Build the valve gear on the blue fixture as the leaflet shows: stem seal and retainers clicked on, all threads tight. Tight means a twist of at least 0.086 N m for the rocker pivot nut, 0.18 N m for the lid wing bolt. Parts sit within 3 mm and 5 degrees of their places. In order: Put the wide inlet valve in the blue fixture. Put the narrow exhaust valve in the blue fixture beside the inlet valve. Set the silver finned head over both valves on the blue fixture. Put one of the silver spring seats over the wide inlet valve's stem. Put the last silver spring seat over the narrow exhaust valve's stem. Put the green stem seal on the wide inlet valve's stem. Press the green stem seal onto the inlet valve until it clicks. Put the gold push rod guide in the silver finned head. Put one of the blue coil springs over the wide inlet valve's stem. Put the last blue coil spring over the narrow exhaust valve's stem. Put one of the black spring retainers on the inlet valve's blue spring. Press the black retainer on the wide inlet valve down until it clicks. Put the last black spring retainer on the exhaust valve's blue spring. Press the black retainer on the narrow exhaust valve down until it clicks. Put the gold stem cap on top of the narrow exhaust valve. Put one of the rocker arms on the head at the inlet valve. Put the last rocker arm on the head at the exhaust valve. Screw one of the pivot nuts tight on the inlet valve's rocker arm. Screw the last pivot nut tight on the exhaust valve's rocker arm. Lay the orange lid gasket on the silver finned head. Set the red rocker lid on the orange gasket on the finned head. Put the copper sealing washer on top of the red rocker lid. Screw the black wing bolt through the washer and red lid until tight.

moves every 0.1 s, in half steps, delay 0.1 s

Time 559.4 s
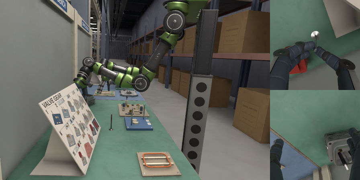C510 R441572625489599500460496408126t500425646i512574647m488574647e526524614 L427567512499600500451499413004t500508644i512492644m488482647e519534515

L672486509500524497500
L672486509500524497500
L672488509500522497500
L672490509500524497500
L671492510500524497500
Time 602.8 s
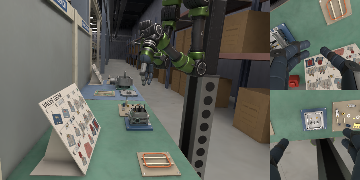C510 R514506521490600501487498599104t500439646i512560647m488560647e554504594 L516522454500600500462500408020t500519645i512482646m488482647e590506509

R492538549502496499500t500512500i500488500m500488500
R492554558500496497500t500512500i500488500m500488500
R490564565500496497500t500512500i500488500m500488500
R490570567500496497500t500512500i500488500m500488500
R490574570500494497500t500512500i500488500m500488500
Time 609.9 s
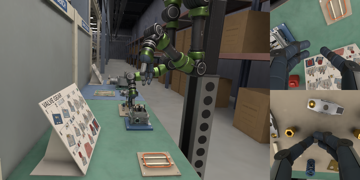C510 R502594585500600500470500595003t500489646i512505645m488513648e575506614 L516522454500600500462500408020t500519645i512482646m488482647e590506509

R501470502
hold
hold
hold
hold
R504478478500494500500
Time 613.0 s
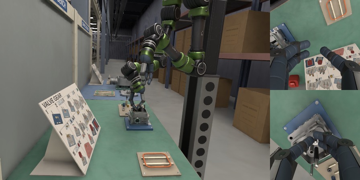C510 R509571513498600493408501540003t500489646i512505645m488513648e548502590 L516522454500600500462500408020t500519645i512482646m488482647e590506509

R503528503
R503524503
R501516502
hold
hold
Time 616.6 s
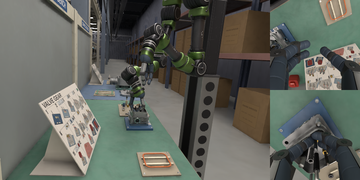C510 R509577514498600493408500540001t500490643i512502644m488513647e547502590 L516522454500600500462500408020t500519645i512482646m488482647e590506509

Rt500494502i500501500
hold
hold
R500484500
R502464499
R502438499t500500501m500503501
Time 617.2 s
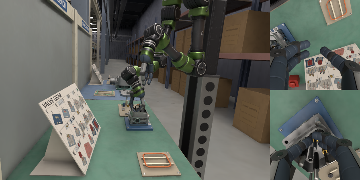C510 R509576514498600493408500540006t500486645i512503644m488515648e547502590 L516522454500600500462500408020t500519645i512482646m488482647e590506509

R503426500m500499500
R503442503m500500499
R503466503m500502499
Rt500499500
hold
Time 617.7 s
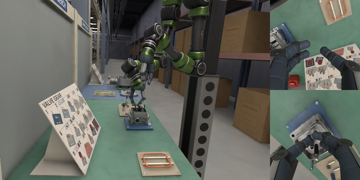C510 R509566514498600493408501540006t500487645i512503644m488517647e549502591 L516522454500600500462500408020t500519645i512482646m488482647e590506509

Rm500500499
hold
R503498500500506500500t500492500i500518502m500503499
R504492499502518499500t500483500i500527503m500512500
R506490495503534497500m500512500
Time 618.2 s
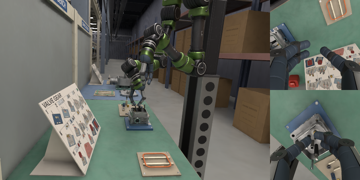C510 R509565513498600493409501541016t500482645i512511645m488519646e548502591 L516522454500600500462500408020t500519645i512482646m488482647e590506509

R508492491503548497500
R509496489503558497500
R509498486505564496500
R509500486505564496500
R509504486503564497500
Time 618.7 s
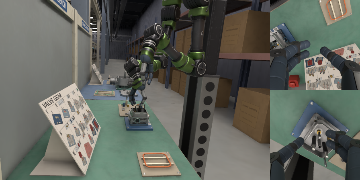C510 R510564511499600497429501571044t500469645i512530647m488530647e551503593 L516522454500600500462500408020t500519645i512482646m488482647e590506509

R509508489503556497500
R509510492502546499500
R506508495502530499500
hold
hold
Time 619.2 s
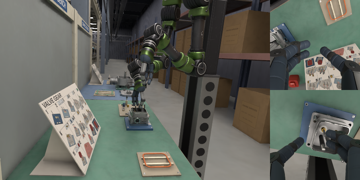C510 R512566509500600500457500590044t500469645i512530647m488530647e554504595 L516522454500600500462500408020t500519645i512482646m488482647e590506509

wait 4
R503498503
hold
hold
hold
R503518503
R503536503
R503546503
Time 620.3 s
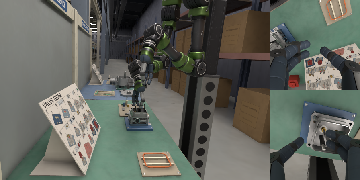C510 R512567509500600500458500591044t500469645i512530647m488530647e554504596 L516522454500600500462500408020t500519645i512482646m488482647e590506509

R501544502
R501536502
R501528502
R501516502
R503510503
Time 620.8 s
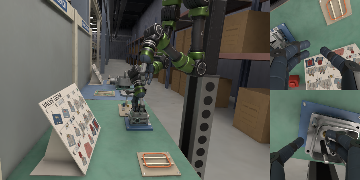C510 R512575509500600500458500591044t500469645i512530647m488530647e553504595 L516522454500600500462500408020t500519645i512482646m488482647e590506509

hold
R504502505
hold
R504502505
R504502505
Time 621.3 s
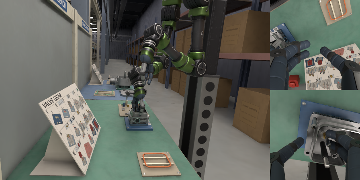C510 R512577509500600500458500591044t500469645i512530647m488530647e553504595 L516522454500600500462500408020t500519645i512482646m488482647e590506509

hold
R504500505
hold
R503498503
R501492502
R501474502
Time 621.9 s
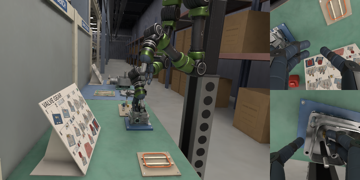C510 R512577510500600500458500591044t500469645i512530647m488530647e554504595 L516522454500600500462500408020t500519645i512482646m488482647e590506509

R501456502
R503444503
R503444503
R503460503
R501478502
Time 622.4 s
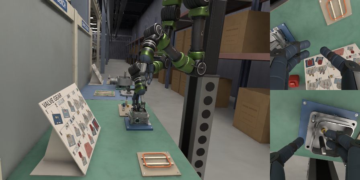C510 R513569510500600500458500591044t500469645i512530647m488530647e555504596 L516522454500600500462500408020t500519645i512482646m488482647e590506509

hold
hold
hold
hold
R500476516t500505500i500495500m500495500
R499456538
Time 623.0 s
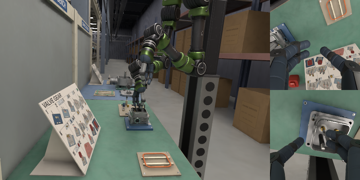C510 R512567510500600500458500591044t500469645i512530647m488530647e555504597 L516522454500600500462500408020t500519645i512482646m488482647e590506509

R496452578498496501500i500495500m500495500
R495466616500492500500t500501500i500499500m500499500
R493488641500490500500t500504499i500496499m500497499
R492504655500490500500t500502500i500498500m500498500
R492520658501490502500t500502500i500498500
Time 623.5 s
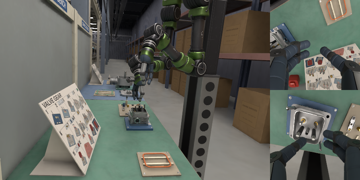C510 R511560529500600499455501589032t500475645i512524646m488524646e561506607 L516522454500600500462500408020t500519645i512482646m488482647e590506509

R492528658503488500500t500500501
R492536655503488500500t500502500i500498500m500498500
R493540653502488499500t500500501i500501500m500499500
R493546653502490499500i500501500
R493548653503490500500t500499500i500501500m500501500
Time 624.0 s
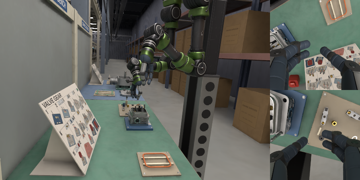C510 R508566560500600499448501585029t500476646i512522647m488522646e574506617 L516522454500600500462500408020t500519645i512482646m488482647e590506509

R494552651503490500500
R493554650501490502500
R493558644501490502500
R494560636503490500500
R495556610503492500500
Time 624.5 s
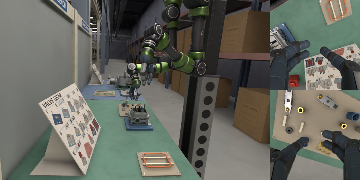C510 R506577591500600498442501582030t500476645i512523647m488523646e581505614 L516522454500600500462500408020t500519645i512482646m488482647e590506509

R497548582503494500500
R500532548503496500500
hold
hold
R503500503
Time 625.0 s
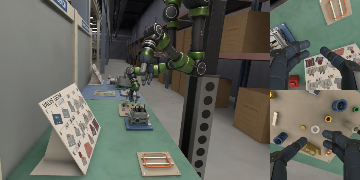C510 R505585604500600499439500579030t500476645i512523647m488523646e578505611 L516522454500600500462500408020t500519645i512482646m488482647e590506509

hold
hold
R503520503
R504540505
R504554505
R504552502
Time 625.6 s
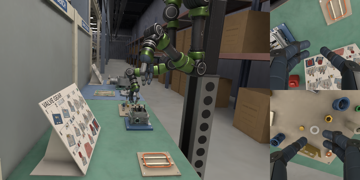C510 R506588605500600500439500579030t500476645i512523647m488523646e577506611 L516522454500600500462500408020t500519645i512482646m488482647e590506509

R503542500
R502530499
R500518500
hold
hold
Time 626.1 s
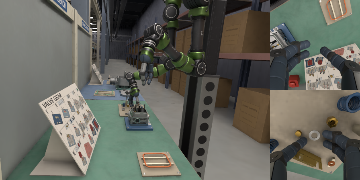C510 R506596605500600500439500579030t500476645i512523647m488523646e574506612 L516522454500600500462500408020t500519645i512482646m488482647e590506509

hold
Rt500504500i500496500m500496500
Rt500505500i500495500
Rm500496500
Rt500505500i500495500m500496500
Rt500505500i500495500m500496500
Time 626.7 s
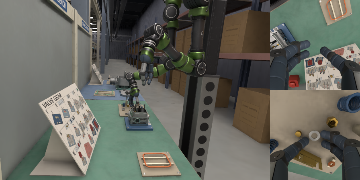C510 R506596605500600500439500579022t500480645i512519647m488519646e574506612 L516522454500600500462500408020t500519645i512482646m488482647e590506509

Ri500495500m500496500
Rt500505500i500495500m500496500
Rt500505500i500495500m500496500
Ri500495500m500496500
Rt500504500i500495500m500495500
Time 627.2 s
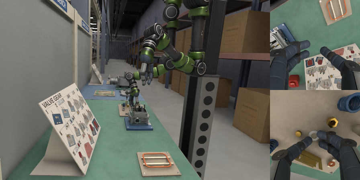C510 R506596605500600500439500579009t500487645i512511647m488514646e574506612 L516522454500600500462500408020t500519645i512482646m488482647e590506509

Rt500499500i500499500m500495500
Rm500495500
R503502500i500500499m500495500
Rm500495500
Rt500503499i500497499m500499499
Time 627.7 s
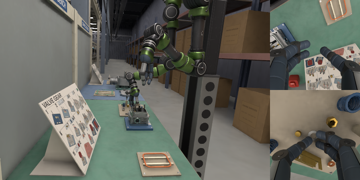C510 R506596605500600500439500579005t500486645i512511647m488507647e574506612 L516522454500600500462500408020t500519645i512482646m488482647e590506509

Rt500506498i500495498m500499498
hold
hold
R503498500
R501490502
R501478502
